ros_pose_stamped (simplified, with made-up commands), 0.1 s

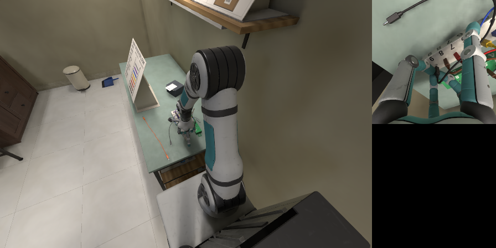R 476 -71 45, 0 -6 -100, 2 -100 6, 3, tips 0 -9 132, 95 -31 143, 7 11 134, -4 4 130, -89 -29 145. Base. Head -25 51. Camera 10 154 780, 57 -27 -78, -42 -91 0
pose: {position: {x: 0.4761, y: -0.0714, z: 0.0447}, orientation: {x: 1.000, y: 0.009, z: 0.000, w: 0.029}}
gripper: {position: 0.0025}
thumb: {thumb_x: 0.0000, thumb_y: -0.0094, thumb_z: 0.1323}
index: {index_x: 0.0950, index_y: -0.0309, index_z: 0.1432}
middle: {middle_x: 0.0072, middle_y: 0.0108, middle_z: 0.1336}
ring: {ring_x: -0.0036, ring_y: 0.0041, ring_z: 0.1298}
little: {little_x: -0.0891, little_y: -0.0292, little_z: 0.1447}
base: {forward: 0.0000, left: 0.0000, turn_left: 0.000}
head: {pan: -0.438, tilt: 0.893}

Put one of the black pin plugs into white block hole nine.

pose: {position: {x: 0.4754, y: -0.0713, z: 0.0397}, orientation: {x: 1.000, y: 0.009, z: 0.000, w: 0.029}}
gripper: {position: 0.0000}
thumb: {thumb_x: 0.0000, thumb_y: -0.0011, thumb_z: 0.1249}
index: {index_x: 0.1002, index_y: -0.0330, index_z: 0.1400}
middle: {middle_x: 0.0021, middle_y: -0.0013, middle_z: 0.1238}
ring: {ring_x: -0.0016, ring_y: 0.0016, ring_z: 0.1268}
little: {little_x: -0.0888, little_y: -0.0292, little_z: 0.1448}
